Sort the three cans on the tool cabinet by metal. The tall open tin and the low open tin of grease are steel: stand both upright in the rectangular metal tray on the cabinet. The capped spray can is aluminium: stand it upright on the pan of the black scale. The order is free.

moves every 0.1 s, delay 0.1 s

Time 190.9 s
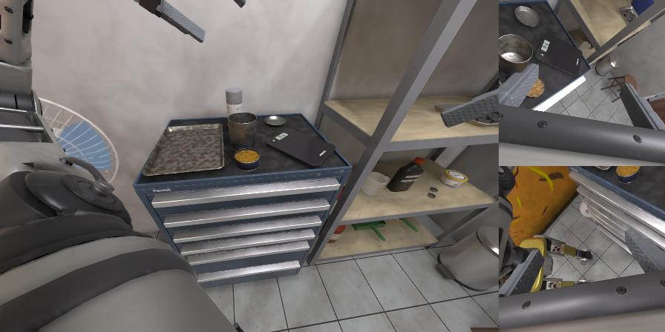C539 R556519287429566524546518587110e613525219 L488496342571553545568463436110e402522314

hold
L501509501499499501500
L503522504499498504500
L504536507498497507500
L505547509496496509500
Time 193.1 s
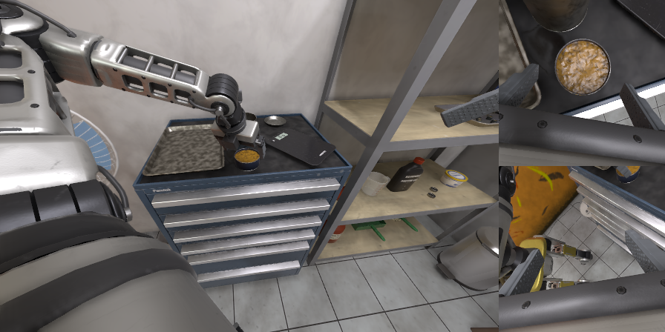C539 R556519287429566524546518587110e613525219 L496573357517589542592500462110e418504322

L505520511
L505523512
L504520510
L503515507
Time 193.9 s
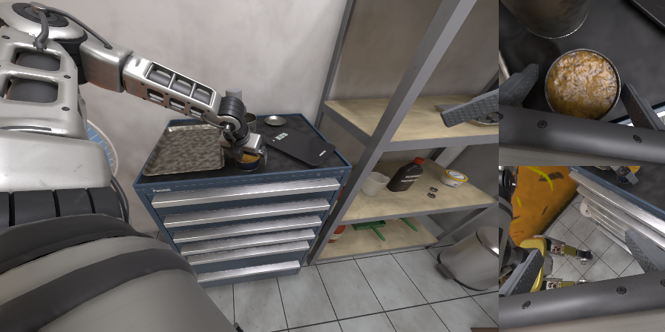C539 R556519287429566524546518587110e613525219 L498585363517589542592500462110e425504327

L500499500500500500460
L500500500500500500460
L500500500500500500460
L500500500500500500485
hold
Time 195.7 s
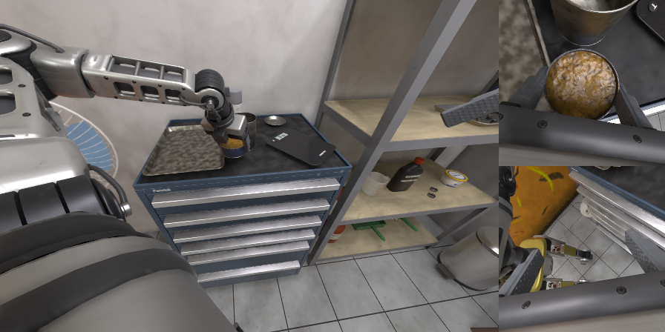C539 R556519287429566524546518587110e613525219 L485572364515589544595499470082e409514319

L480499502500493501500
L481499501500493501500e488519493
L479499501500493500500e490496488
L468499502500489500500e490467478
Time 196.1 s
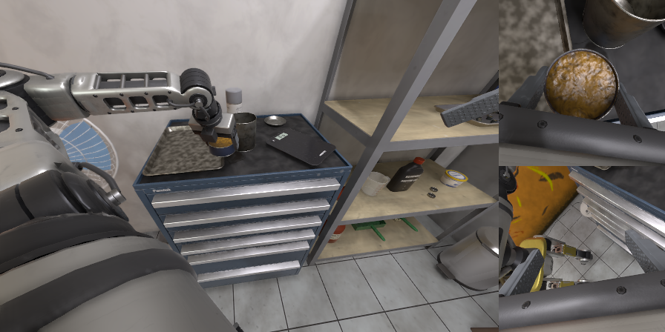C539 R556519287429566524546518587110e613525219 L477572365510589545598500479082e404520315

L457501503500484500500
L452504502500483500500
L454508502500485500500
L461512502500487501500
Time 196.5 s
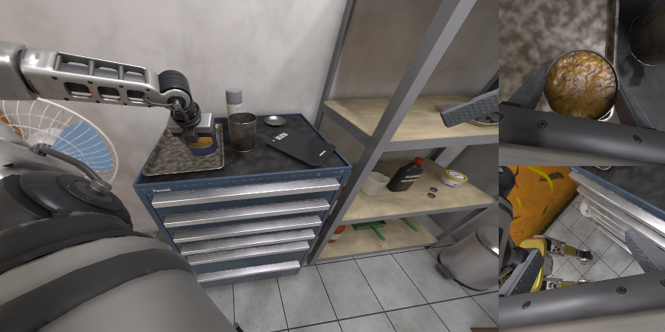C539 R556519287429566524546518587110e613525219 L457574366500589546600499502082e400505303

L469515502500490501500
L479518502
L487518501
L494514500
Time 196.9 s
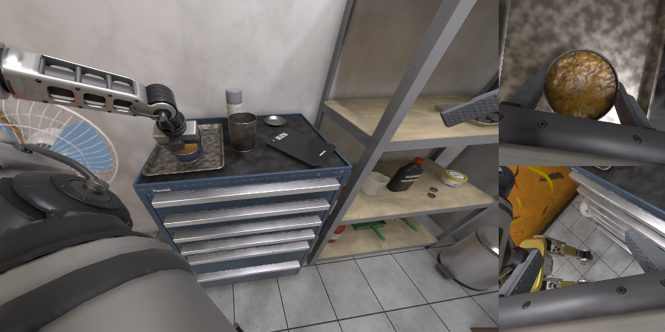C539 R556519287429566524546518587110e613525219 L447581367495589545599500511082e399503301

L499510500
L500505500
hold
L500501499
hold
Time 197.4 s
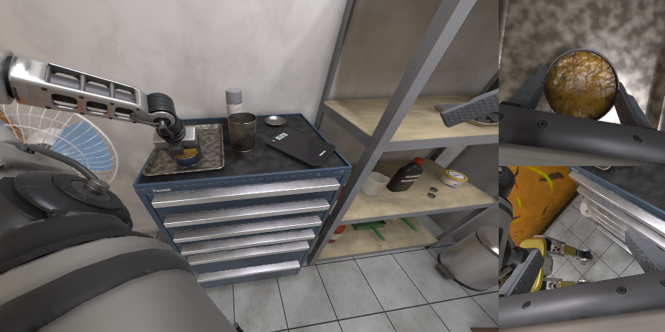C539 R556519287429566524546518587110e613525219 L447584367495589546599500511082e399503301

L500501500500500500528
hold
hold
hold
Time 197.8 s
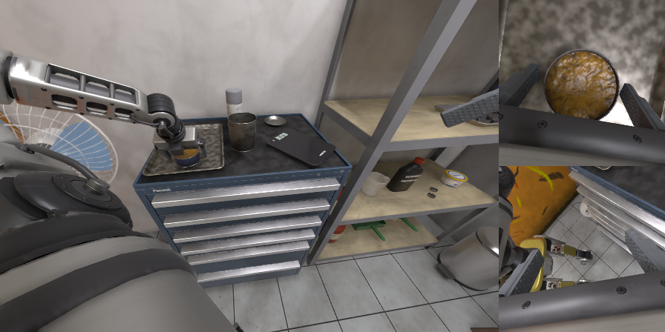C539 R556519287429566524546518587110e613525219 L447584367495589546599500511110e399503301

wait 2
L501488498
L504474496
L509462497500502500500
L514457501500505500460
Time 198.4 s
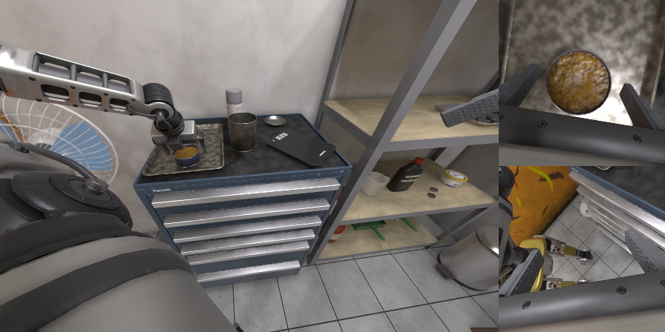C539 R556519287429566524546518587110e613525219 L449574366496589546600500510110e399500298

L522457509501508500460
L531461516501511500460
L537470523500514500469e510514529
L538478528501514500500e516515534
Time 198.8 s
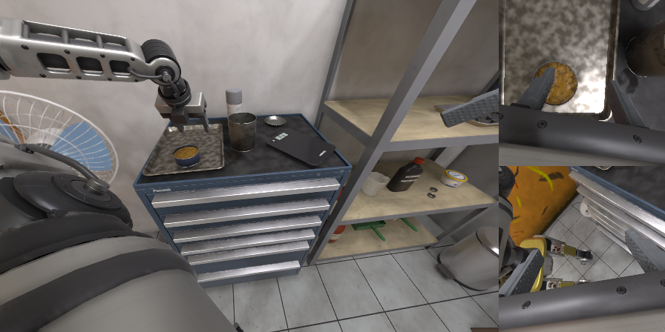C539 R556519287429566524546518587110e613525219 L461557372503588547600500494046e401503304

L536485529501512499500e520509532
L533488528501511499500e525491524
L532493527501510499500e528481518
L529501526502508500500
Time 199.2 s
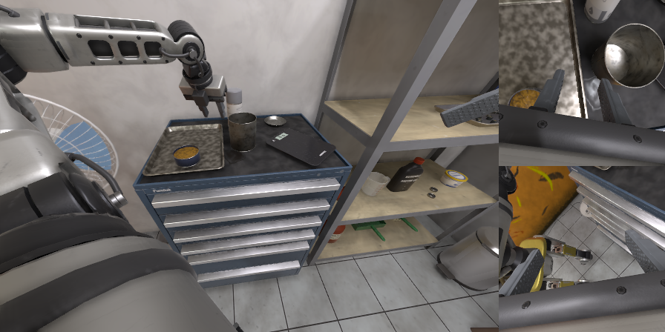C539 R556520287429566524546518587110e613525219 L475553384511588546597500478046e412501316

L521506521502505500500
L510504511
hold
hold
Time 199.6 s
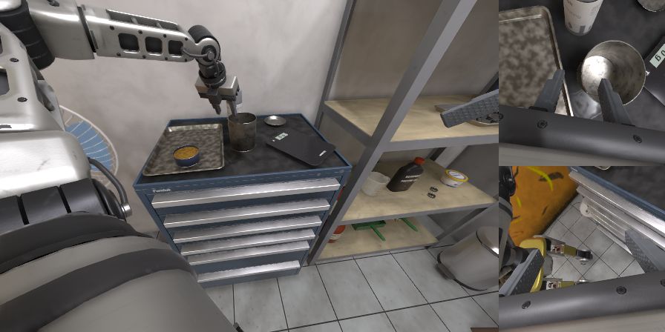C539 R556520287429566524546518587110e613525219 L481554390513588546596500473046e418498319

hold
L502512506
L504523511
L505527514
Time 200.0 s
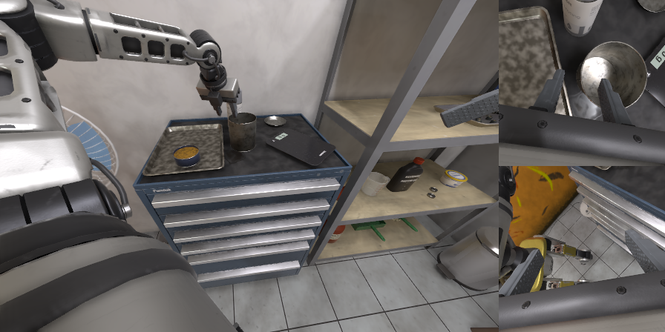C539 R556519287429566524546518587110e613525219 L482559392513588546596500473046e420499321

L504523512
L502517509
L501512506
L501506504
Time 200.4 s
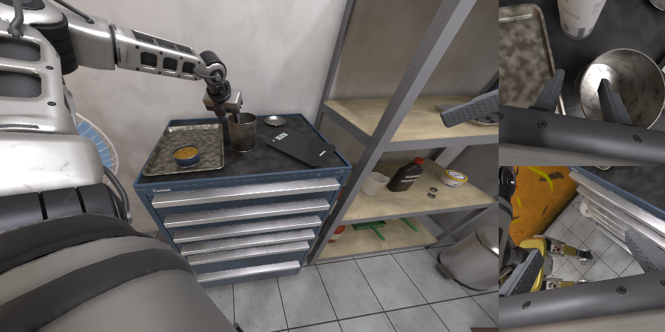C539 R556520287429566524546518587110e613525219 L483567396513588547596500473046e424501324

hold
hold
L500500499500500500460
L500501500500500500460
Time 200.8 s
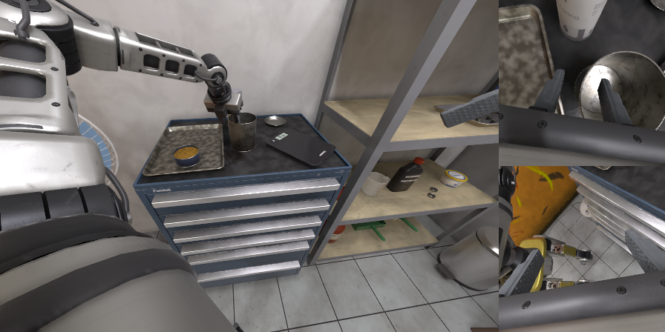C539 R556520287429566524546518587110e613525219 L483568396513588547596500473032e424501324

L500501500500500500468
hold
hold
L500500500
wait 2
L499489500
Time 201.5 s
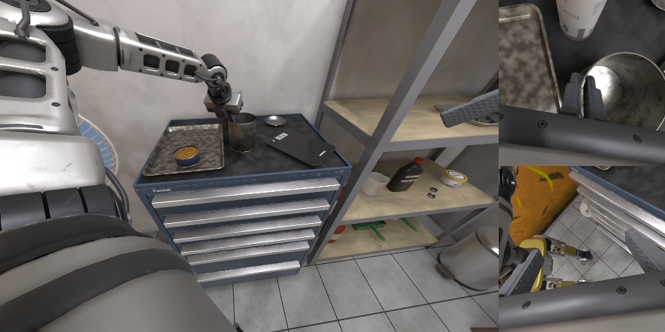C539 R556520287429566524546518587110e613525219 L483568396513588547596500473007e424501324

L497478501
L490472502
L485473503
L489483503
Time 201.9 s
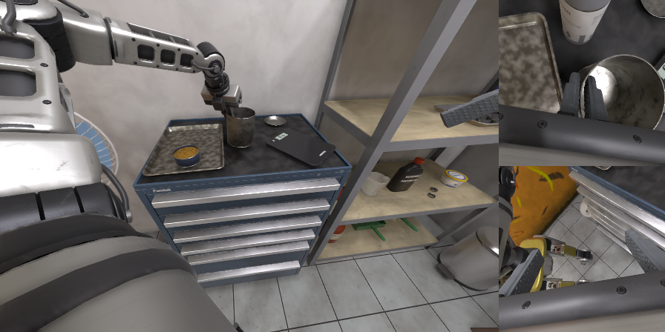C539 R556520287429566524546518587110e613525219 L480559397513587547596500473011e421499322

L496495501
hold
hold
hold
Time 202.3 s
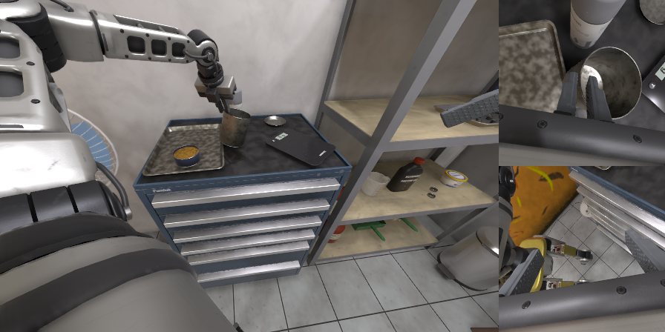C539 R556520287429566524546518587110e613525219 L478556397513588547596500473013e420499321

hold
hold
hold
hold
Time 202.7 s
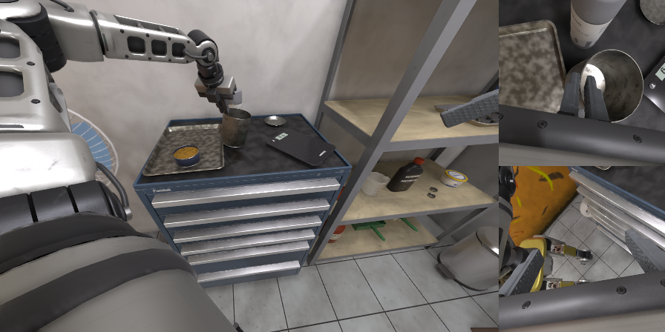C539 R556520287429566524546518587110e613525219 L478556397513588547596500473004e420499321

L500500500500500500535
hold
hold
hold
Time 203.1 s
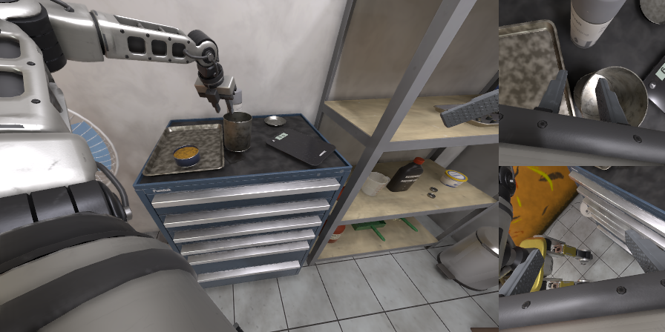C539 R556520287429566524546518587110e613525219 L478556397513588547596500473039e420499321

L499502502499500502500
L498507504498500508500
L498512505498500513500
L499513505498500515500
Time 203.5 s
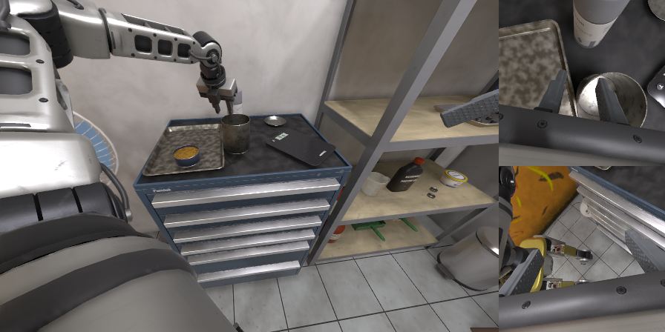C539 R556520287429566524546518587110e613525219 L478559399503589545596510473039e426497323

L499512505498500513500
L498515504498500508500
L498518504498500504461
hold
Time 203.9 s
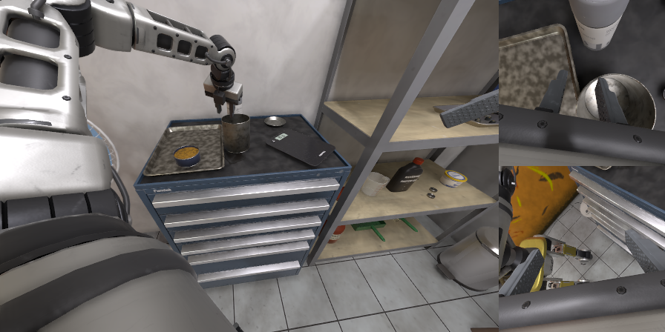C539 R556520288429566524546517587110e613525219 L478559402493589546594521474033e434494326

L497518500
hold
hold
hold
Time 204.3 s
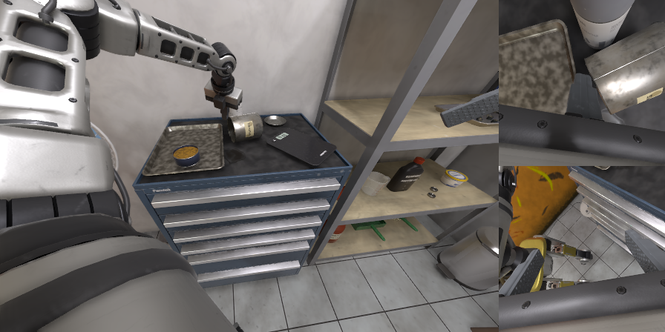C539 R556519287429566524546518587110e613525219 L477564401492590544594522473000e434495326

hold
hold
hold
hold
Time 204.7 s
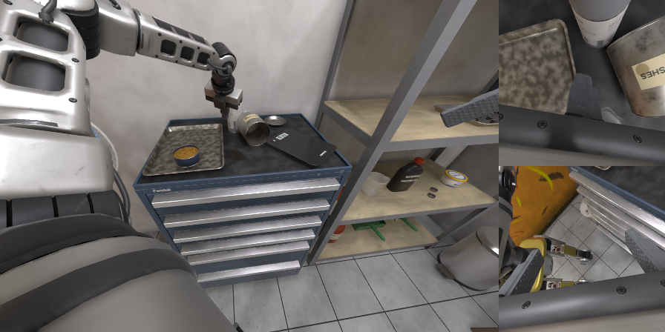C539 R556519287429566524546518587110e613525219 L477564401492590543594522473000e434495326

hold
hold
hold
hold
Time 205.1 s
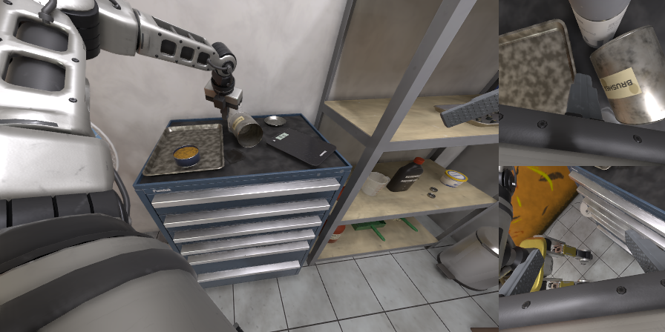C539 R556520287429566524546518587110e613525219 L477564401492590543594522473000e434495326

hold
hold
hold
hold
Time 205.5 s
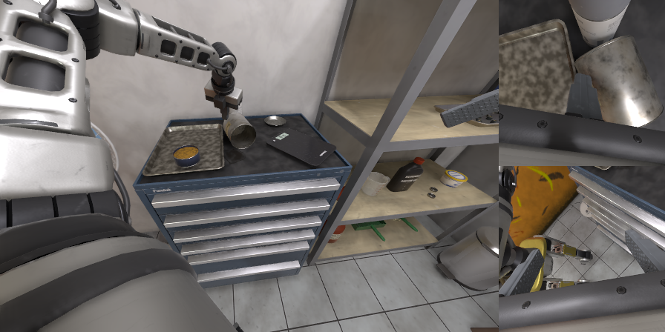C539 R556520287429566524546518587110e613525219 L477564401492590543594522473000e434495326

hold
hold
hold
hold
L501492490503499501500
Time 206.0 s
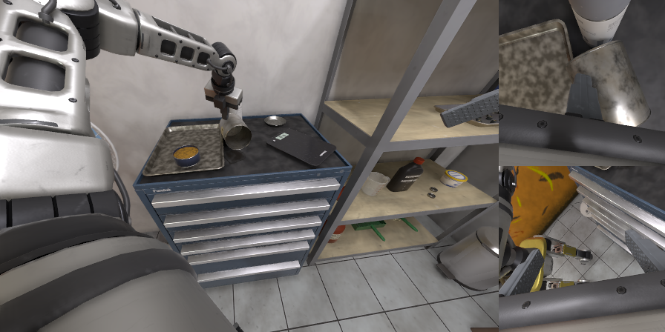C539 R556520287429566524546518587110e613525219 L477564401492590543594522473000e434495326

L502486481507497502500
L504485476513495502500e491485485
L505490476516494502500
L505495478517493503500e504486490
